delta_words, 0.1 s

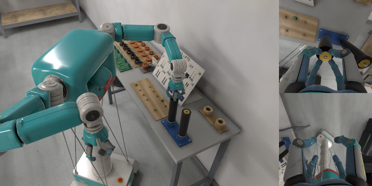R -149 683 450, 0 100 0, -92 0 39, 62, tips 0 -38 123, 38 0 123, 0 38 123, -38 0 123. L 193 873 921, 0 100 0, 100 0 -7, 27, tips 0 21 123, 21 0 123, 0 -20 123, -20 0 123. Base. Camera 1120, -1 67 74, 100 1 0

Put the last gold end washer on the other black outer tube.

R right 0 close 1t500500500i500500500m500501500r500500500 L right 0 close 15t500498500i498500500m500503498r502500500 B500500500
